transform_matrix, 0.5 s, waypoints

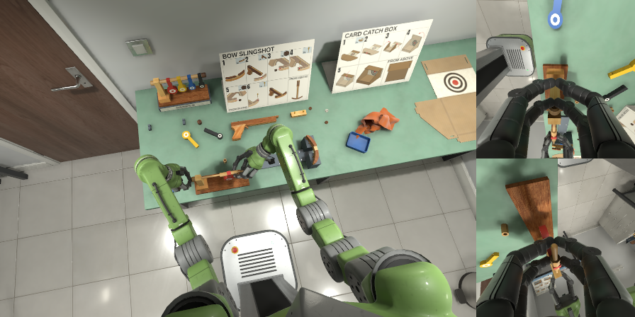R 478 43 989, -27 64 -72, -94 0 35, 0, tips 18 -9 146, 18 5 146, -18 13 146, -18 -15 147. L 483 267 1001, 0 -27 -96, 100 -1 0, 0, tips 19 6 146, 18 -7 146, -18 -8 146, -18 4 146. Base. Camera 233 96 2052, 28 -6 -96, -18 -98 0
right matrix: -0.225 -0.937 -0.266 0.478 -0.766 0.002 0.643 0.043 -0.602 0.348 -0.719 0.989; gripper: 0.000; thumb: 0.018 -0.009 0.146; index: 0.018 0.005 0.146; middle: -0.018 0.013 0.146; ring: -0.018 -0.015 0.147
left matrix: 0.007 1.000 -0.003 0.483 0.963 -0.007 -0.270 0.267 -0.270 -0.001 -0.963 1.001; gripper: 0.000; thumb: 0.019 0.006 0.146; index: 0.018 -0.007 0.146; middle: -0.018 -0.008 0.146; ring: -0.018 0.004 0.146
base: 0.000 0.000 0.000

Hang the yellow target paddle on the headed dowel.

right matrix: -0.227 -0.937 -0.267 0.478 -0.771 0.005 0.636 0.043 -0.595 0.350 -0.724 0.989; gripper: 0.024; thumb: 0.018 -0.020 0.146; index: 0.018 0.020 0.147; middle: -0.018 0.020 0.147; ring: -0.018 -0.020 0.146
left matrix: 0.006 1.000 -0.004 0.483 0.963 -0.007 -0.270 0.267 -0.270 -0.003 -0.963 1.001; thumb: 0.019 0.003 0.145; index: 0.018 -0.004 0.144; middle: -0.018 -0.005 0.144; ring: -0.018 0.001 0.145
